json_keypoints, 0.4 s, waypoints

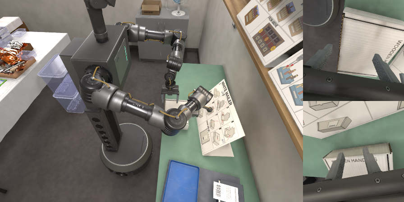R 577 -44 111, 5 32 -95, -4 -95 -32, 41. L 418 36 118, 5 -21 -98, 100 -1 6, 91. Base. Camera 399 -720 978, -10 65 -75, 99 12 -2
{"right": {"points": [570.9, -81.5, 224.7, 578.7, -14.9, 120.6, 576.0, -72.6, 101.3]}, "left": {"points": [411.4, 61.7, 235.4, 473.3, 35.9, 121.5, 362.6, 37.0, 115.0]}, "base": [0.0, 0.0, 0.000]}

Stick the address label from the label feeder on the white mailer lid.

{"right": {"points": [516.5, -164.1, 267.4, 562.7, -102.1, 171.6, 552.3, -151.5, 150.3]}, "left": {"points": [426.4, 72.3, 238.3, 477.3, 41.8, 124.3, 385.5, 42.5, 120.2]}}
